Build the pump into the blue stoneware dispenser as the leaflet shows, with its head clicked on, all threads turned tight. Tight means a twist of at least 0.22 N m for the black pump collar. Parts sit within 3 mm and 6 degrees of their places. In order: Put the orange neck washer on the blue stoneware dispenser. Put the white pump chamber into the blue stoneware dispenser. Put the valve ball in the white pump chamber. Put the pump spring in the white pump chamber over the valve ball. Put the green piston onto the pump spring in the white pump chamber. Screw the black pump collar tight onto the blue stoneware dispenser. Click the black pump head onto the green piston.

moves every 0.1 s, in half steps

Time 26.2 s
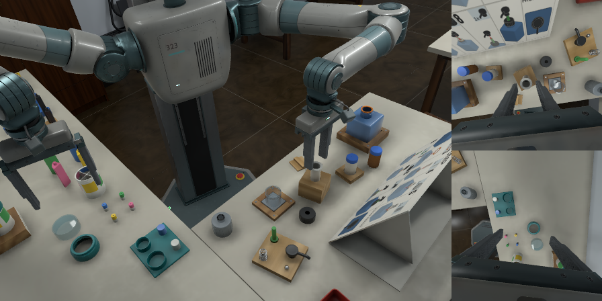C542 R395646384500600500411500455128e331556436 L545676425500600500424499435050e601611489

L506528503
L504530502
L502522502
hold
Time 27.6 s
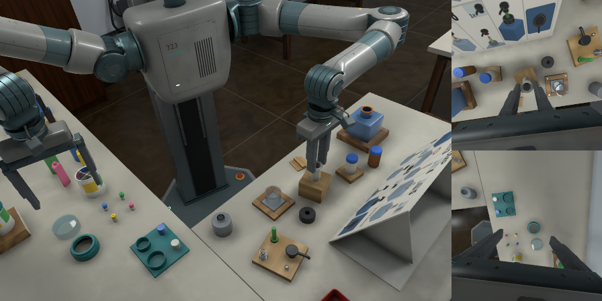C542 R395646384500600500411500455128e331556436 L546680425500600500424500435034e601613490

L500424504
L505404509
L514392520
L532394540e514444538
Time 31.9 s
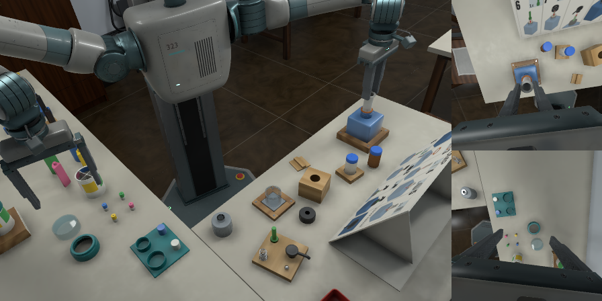C542 R395646384500600500411500455128e331556436 L596666482500600500424500435034e614613564

L500570502
L500562502
L498546502
L498526502
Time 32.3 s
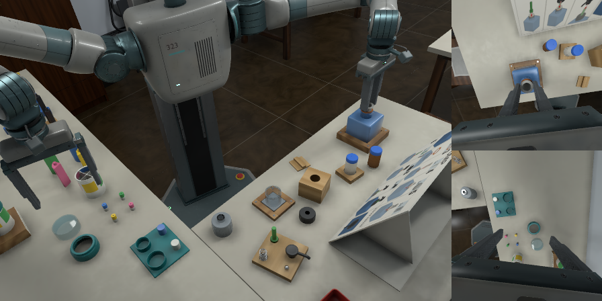C542 R395646384500600500411500455128e331556436 L597676482500600500424500435034e614614565

L498512502
hold
hold
hold
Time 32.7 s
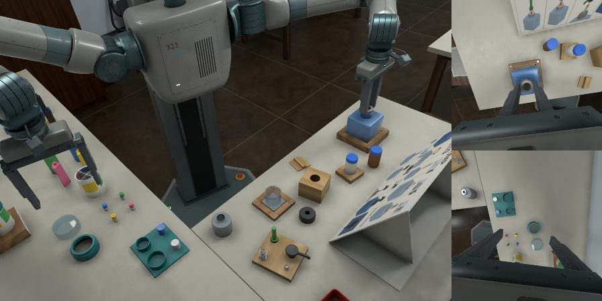C542 R395646384500600500411500455128e331556436 L596678482500600500424500435034e614615565

L500498502500500500512
hold
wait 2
L496490500500498498500
L494474495
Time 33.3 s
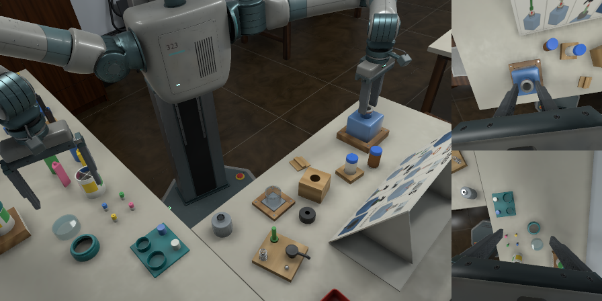C542 R395646384500600500411500455128e331556436 L597678482500600500424500435046e614615565

L479464473500492500500
L459464439500486500500
L436474408500478500500
L422484387500472500500
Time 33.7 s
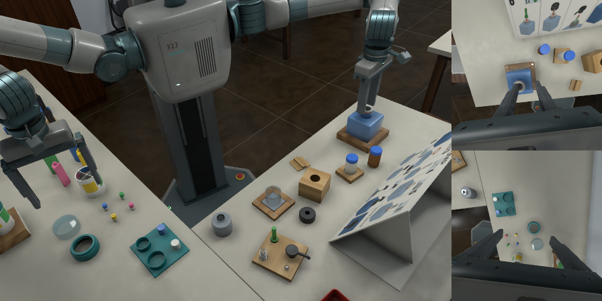C542 R395645384500600500411500455128e331556436 L593673477500600500427500431046e615613556

L417492378500468500480e503486345
L415500376500464500500e495486345
L415504378500460500500
L413506377498458500500
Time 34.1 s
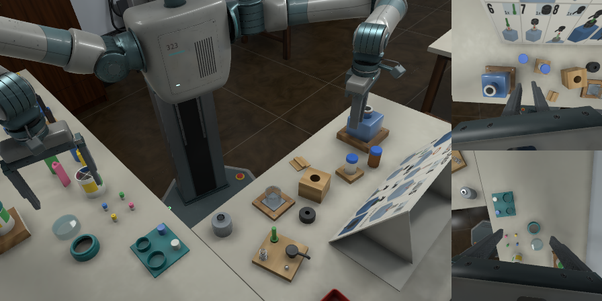C542 R395646384500600500411500455128e331556436 L579672455500600501443501418026e615611531

L413506375498456500500
L413506375498454500500
L415506376498452500500
L415506376498450500500e444498357
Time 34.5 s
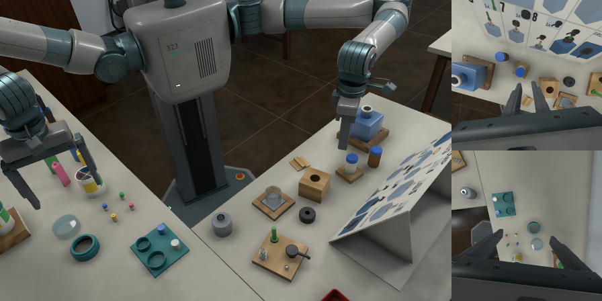C542 R395646384500600500411500455128e331556436 L565674435500600501465501406026e610611507

L415506376498448500500e439496366
L415506376498448500500e430494369
L415508378498450500500
L415506376498450500500
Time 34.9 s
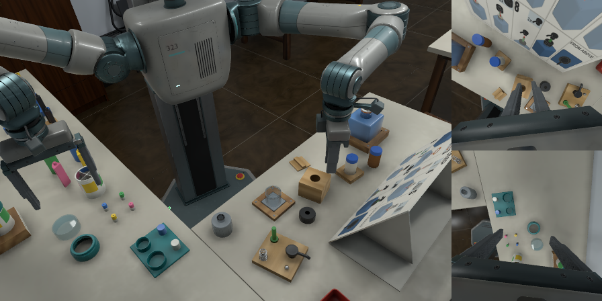C542 R395646384500600500411500455128e331557436 L552675415500600501492501400026e599610486

L415506378498450500500
L417506376498452500500
L417506378498454500500
L417508378498456500500
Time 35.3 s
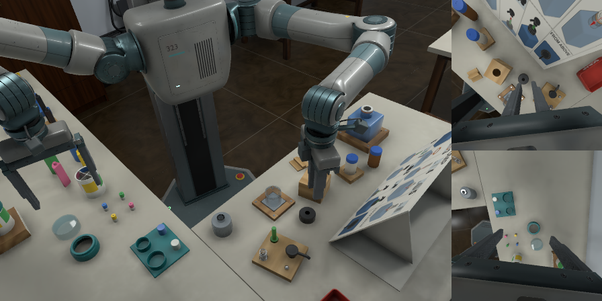C542 R395646384500600500411500455128e331557436 L539676395500600501519501402026e584610467

L417512378496458500500
L417516378496460500500
L421526380496464500500
L424542385498468500500
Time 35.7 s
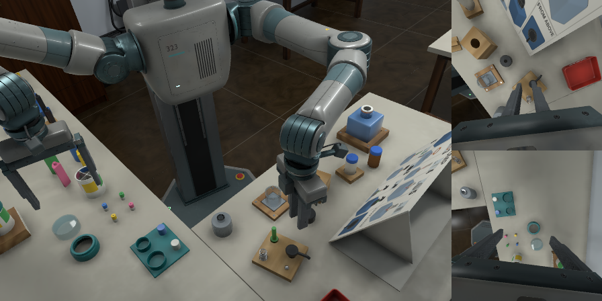C542 R395646384500600500411500455128e331557436 L527678378500600501538501408026e564612452

L438554404498474500500
L457560435496480500500
L478550465496486500500
hold
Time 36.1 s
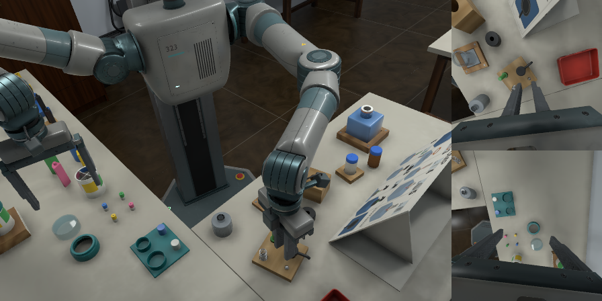C542 R395646383500600500411500455128e331557436 L517686364500600501551501414026e546617443

hold
hold
hold
hold
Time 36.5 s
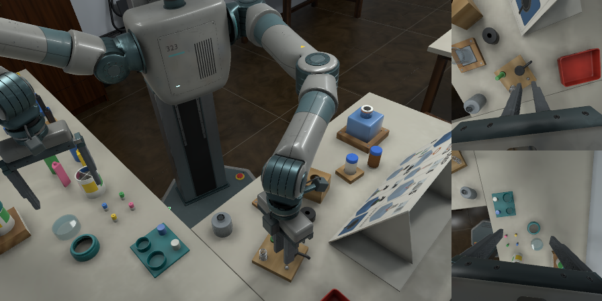C542 R395646384500600500411500455128e331557436 L516689362500600500553500415026e546618443

hold
hold
L504498504
L504498504
L504498504
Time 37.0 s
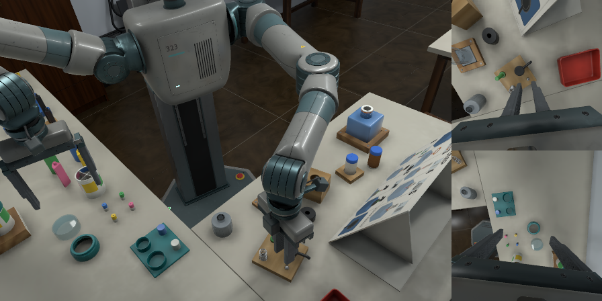C542 R395646384500600500411500455128e331557436 L517689362500600500553500415026e546618443

hold
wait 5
L504512502
L506528503
L508552501
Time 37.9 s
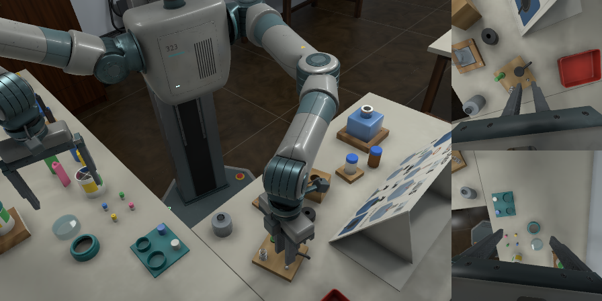C542 R395646384500600500411500455128e331557436 L517691363500600500553500415026e546619443

L510566501
L508566501
L506556501
L504534502
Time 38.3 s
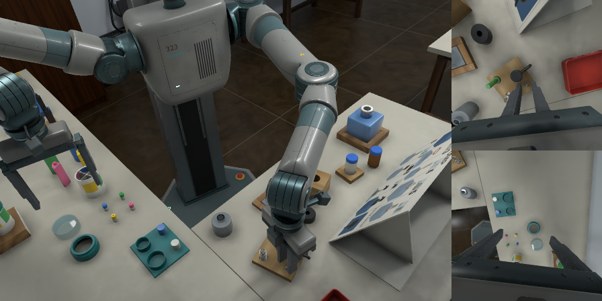C542 R395646384500600500411500455128e331557436 L518701362500600500553500415026e545625443

hold
L502504504
hold
hold
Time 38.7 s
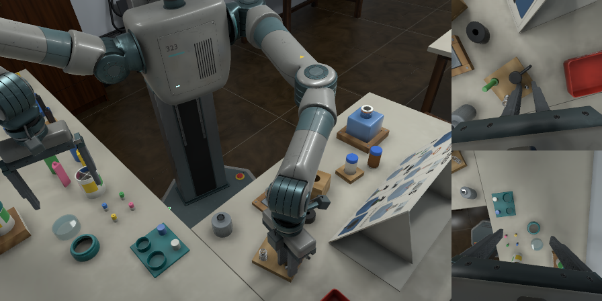C542 R395646384500600500411500455128e331557436 L518703362500600500553500415026e545626443

hold
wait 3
L502498502500500500483
hold
hold
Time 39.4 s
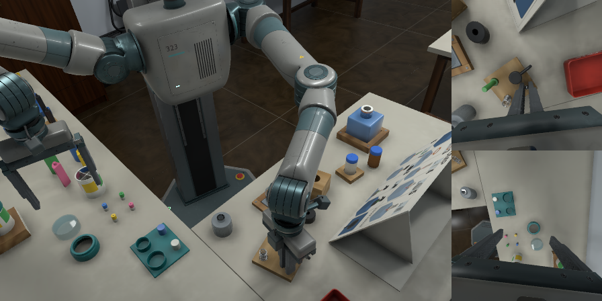C542 R395646384500600500411500455128e331557436 L518704362500600500553500415011e545627443

hold
L500488504
L500470504
L503440506
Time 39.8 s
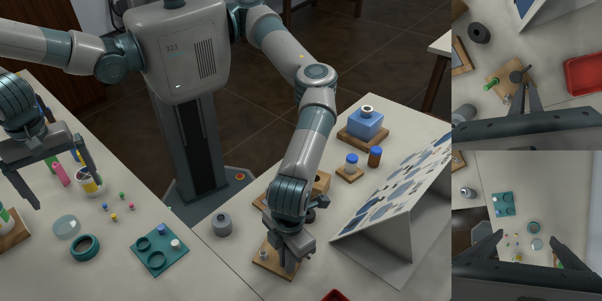C542 R395646384500600500411500455128e331557436 L518702362500600500553500415010e545626443

L507408511
L519388528
L532386554
L551400582
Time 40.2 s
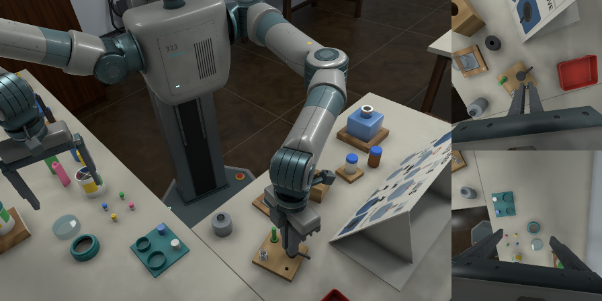C542 R395646384500600500411500455128e331557436 L521685366500600500553500415010e552617445

L567422604
L577446619
L580466628
L582480632
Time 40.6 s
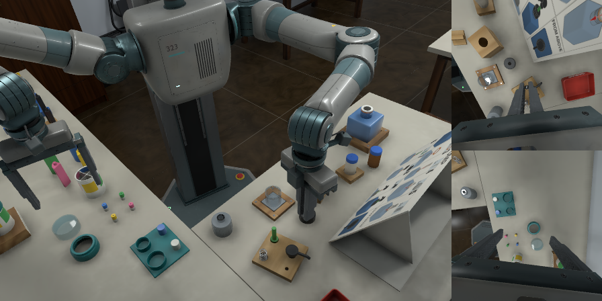C542 R395646384500600500411500455128e331557436 L531677382500600499553499415010e572611457

L582486632
L584490632
L584492632e598494610
L586494632
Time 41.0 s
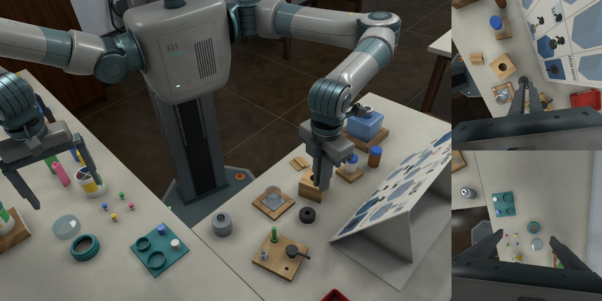C542 R395646384500600500411500455128e331557436 L546675404500600499553499415010e590610474

L583494634
L583496634
L584494632
L584494632
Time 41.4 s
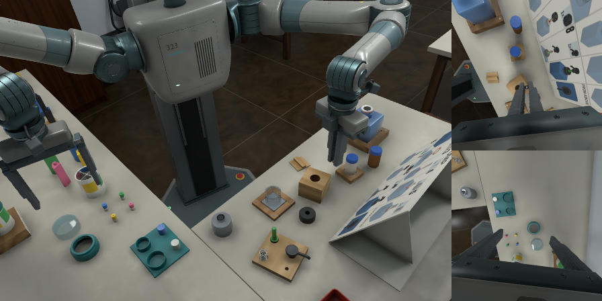C542 R395646384500600500411500455128e331556436 L559674424500600499553499415010e604610494

L584494632
L584494632e549500640
L582492632e542502646
L582492630e533498649
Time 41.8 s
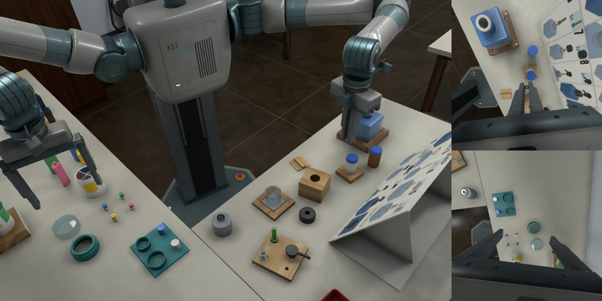C542 R395646384500600500411500455128e331556436 L571674442500600499553500415010e613610517

L582492630
L582494630
L582494630
L582498630
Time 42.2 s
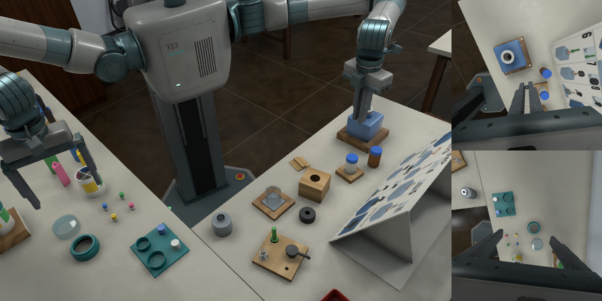C542 R395646384500600500411500455128e331556436 L584673462500600499553500415010e616611542

L580502628
L568512608
L548522578
L527526545
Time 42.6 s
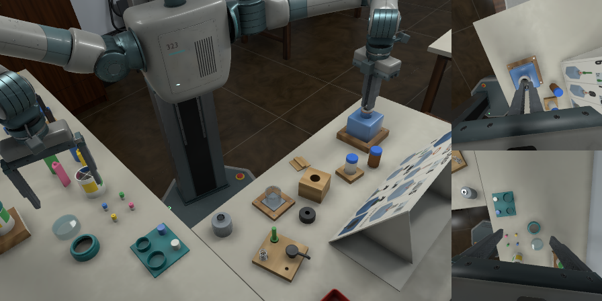C542 R395645384500600500411500455128e331556436 L596675481500600499553500415010e614614563

hold
hold
hold
hold
hold
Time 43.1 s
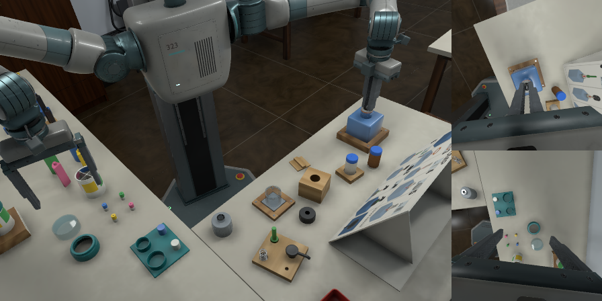C542 R395646384500600500411500455128e331556436 L597677482500600500553500415010e614615566

hold
L498498500
L496498500
hold
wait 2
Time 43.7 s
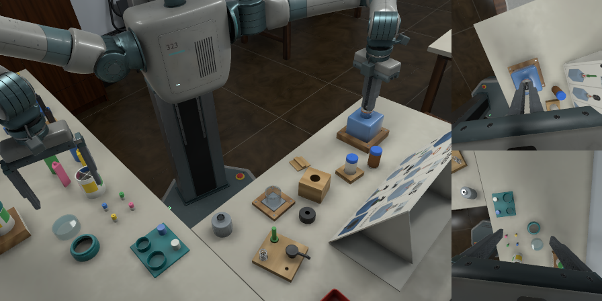C542 R395646384500600500411500455128e331556436 L597677482500600500553500415010e614614565

hold
L500500502500500500511
hold
hold
hold
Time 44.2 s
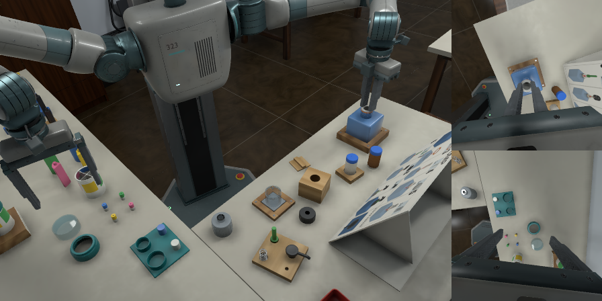C542 R395646384500600500411500455128e331556436 L597677482500600500553500415021e614615565

L494490497
L487478488
L470470466
L445470435e512480413
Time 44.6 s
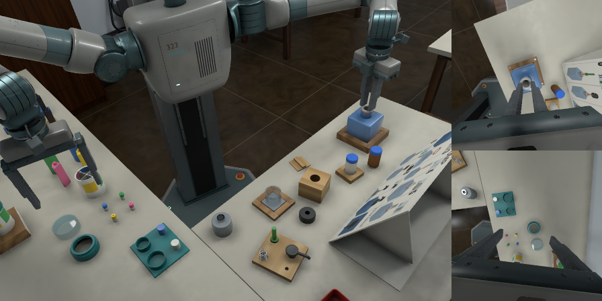C542 R395645384500600500411500455128e331556436 L595674481500600500553500415021e614614563

L424478409500500500514
L409488393
L404496386
L402502386
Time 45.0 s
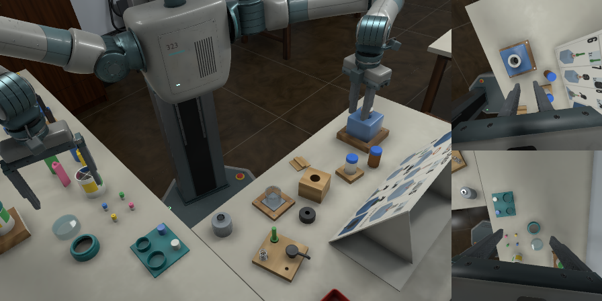C542 R395646384500600500411500455128e331556436 L583672465500600501553500415035e616611543

L402504386e484488343
L402506386
L402506386
L402506386
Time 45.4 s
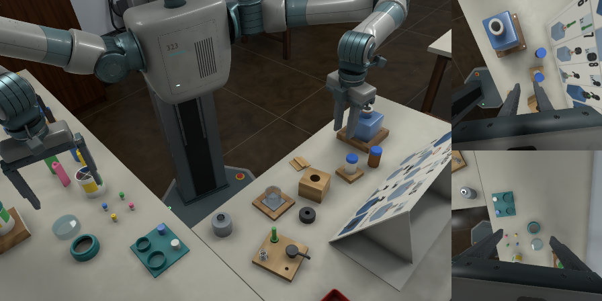C542 R395646384500600500411500455128e331556436 L570673449500600501553501415035e613609518

L402506386
L402506386
L402506386
L402506386e427500365
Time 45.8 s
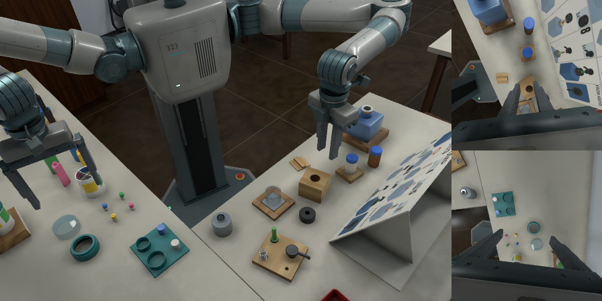C542 R395646384500600500411500455128e331556436 L552674429500600501553501415035e604610495

L402506386e420498370
L404506386e415500378
L404506386e409504383
L404508386e402506388
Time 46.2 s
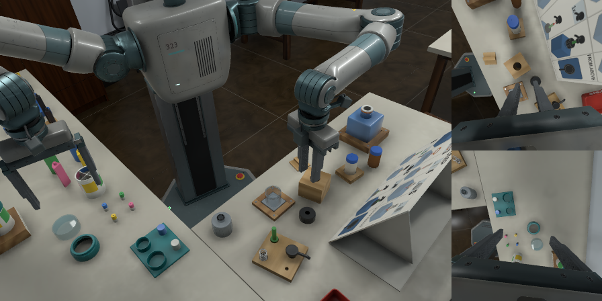C542 R395646384500600500411500455128e331556436 L537675410500600501553501415035e591609475

L404506386e395504394
L404506386
L404510386
L404516386
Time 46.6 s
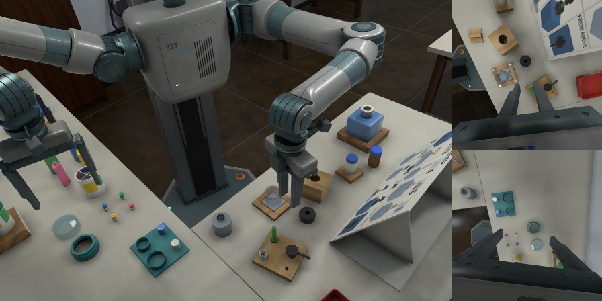C542 R395646384500600500411500455128e331556436 L522677392500600501553501415035e574610459

L408528391
L413544396
L429556413
L452562442
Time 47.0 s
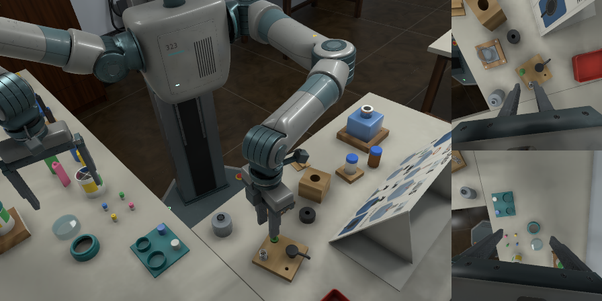C542 R395646384500600500411500455128e331556436 L509682377500600501553501415035e554614446

L475550469
L493532489
hold
L502502500
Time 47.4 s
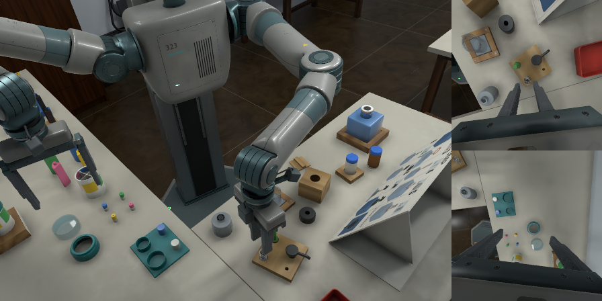C542 R395646384500600500411500455128e331556436 L504690371500600501553501415035e548618444

hold
hold
hold
hold
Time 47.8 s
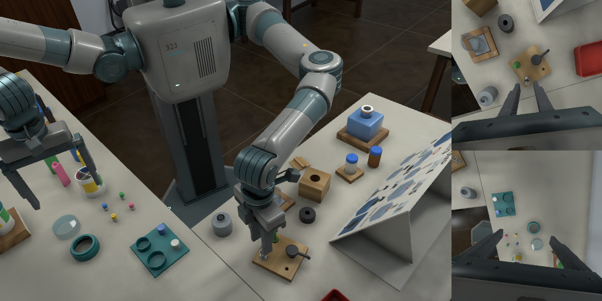C542 R395646384500600500411500455128e331556436 L504690371500600500553500415035e548618444

hold
hold
hold
L504498504
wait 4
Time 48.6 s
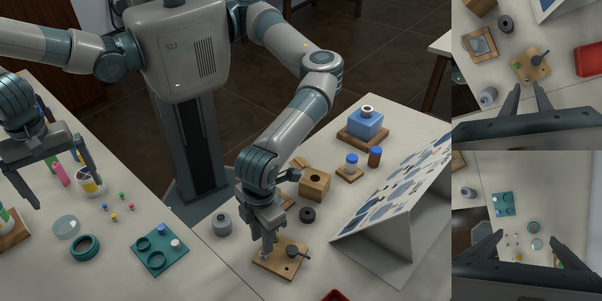C542 R395646384500600500411500455128e331556436 L504690371500600500553500415035e549618444

L502512504
L502528504
L504544504
L504552502
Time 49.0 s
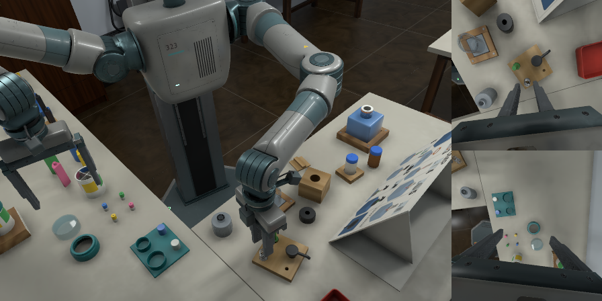C542 R395646384500600500411500455128e331556436 L504693371500600500553500415035e549620444

L504550502
L502542502
L502528502
hold
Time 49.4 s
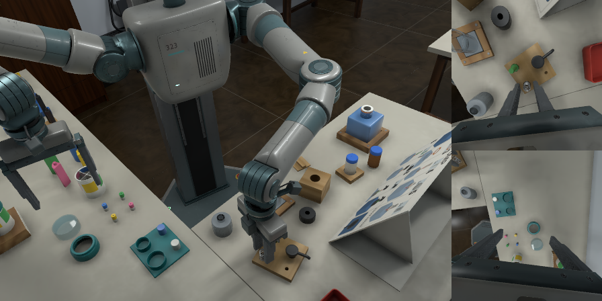C542 R395646384500600500411500455128e331556436 L505701371500600500553500415035e548624444

hold
hold
L500498504
hold
L500498504500502500478
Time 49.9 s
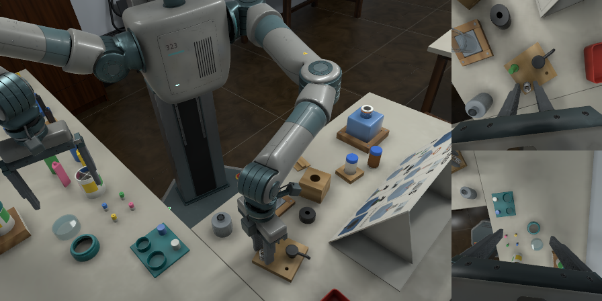C542 R395646384500600500411500455128e331556436 L505701371500600500553500415035e548625444

hold
hold
hold
L502488502
L502470502498500500493
